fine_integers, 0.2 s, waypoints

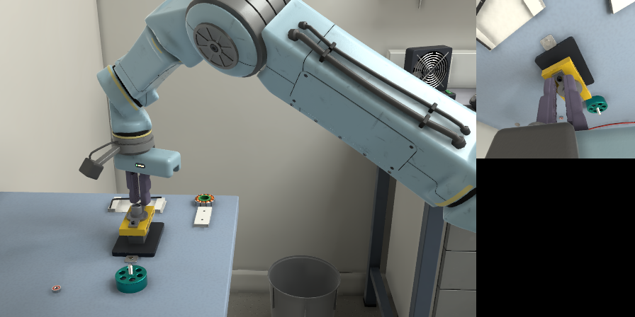R 583 -344 70, 1 0 -100, -95 33 0, 10. Base. Camera 360 487 502, 6 -92 -40, -100 -6 -1
58283,-34433,7007,-18212,25520,-4,1000,0,0,0

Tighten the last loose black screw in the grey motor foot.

58272,-34226,7107,-24233,19967,-92,1000,-12,1,0
